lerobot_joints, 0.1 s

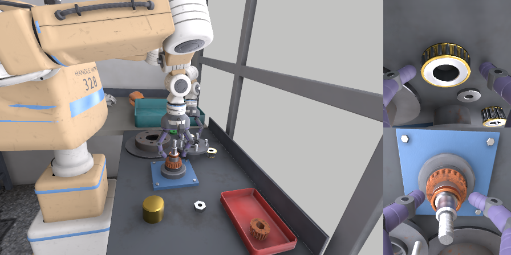R joints 107 5 -112 104 -67 10 8, 344 -93 88, 0 0 -100, -100 0 0, 49, tips 0 -33 146, 0 33 147. L joints 91 22 -118 66 -51 27 -51, 469 185 16, -7 -34 -94, 98 -20 0, 72, tips 0 45 146, 0 -44 147. Torso joints 487. Base. Camera 237 -662 427, 25 89 -38, 97 -24 8
{"right_j1.pos": 106.8, "right_j2.pos": 5.0, "right_j3.pos": -112.0, "right_j4.pos": 103.7, "right_j5.pos": -66.7, "right_j6.pos": 10.0, "right_j7.pos": 7.7, "right_grip.pos": 39, "right_thumb_x.pos": 0.0, "right_thumb_y.pos": -33.5, "right_thumb_z.pos": 146.0, "right_index_x.pos": 0.0, "right_index_y.pos": 32.5, "right_index_z.pos": 146.7, "left_j1.pos": 91.2, "left_j2.pos": 22.0, "left_j3.pos": -117.6, "left_j4.pos": 66.0, "left_j5.pos": -51.3, "left_j6.pos": 26.7, "left_j7.pos": -50.7, "left_grip.pos": 57, "left_thumb_x.pos": 0.0, "left_thumb_y.pos": 44.6, "left_thumb_z.pos": 146.1, "left_index_x.pos": 0.0, "left_index_y.pos": -43.6, "left_index_z.pos": 146.6, "t1.pos": 487.0, "forward.pos": 0.0, "left.pos": 0.0, "turn_left.pos": 0.0}

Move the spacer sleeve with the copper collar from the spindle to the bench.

{"right_j1.pos": 105.8, "right_j2.pos": 4.8, "right_j3.pos": -112.6, "right_j4.pos": 103.4, "right_j5.pos": -66.2, "right_j6.pos": 9.0, "right_j7.pos": 7.5, "right_grip.pos": 40, "right_thumb_x.pos": 0.0, "right_thumb_y.pos": -33.8, "right_thumb_z.pos": 146.0, "right_index_x.pos": 0.0, "right_index_y.pos": 33.2, "right_index_z.pos": 146.7, "left_j1.pos": 91.1, "left_j2.pos": 22.0, "left_j3.pos": -117.6, "left_j4.pos": 65.8, "left_j5.pos": -51.2, "left_j6.pos": 26.7, "left_j7.pos": -50.8, "left_grip.pos": 57, "left_thumb_x.pos": 0.0, "left_thumb_y.pos": 45.0, "left_thumb_z.pos": 146.1, "left_index_x.pos": 0.0, "left_index_y.pos": -43.6, "left_index_z.pos": 146.7, "t1.pos": 487.0, "forward.pos": 0.0, "left.pos": 0.1, "turn_left.pos": 0.0}
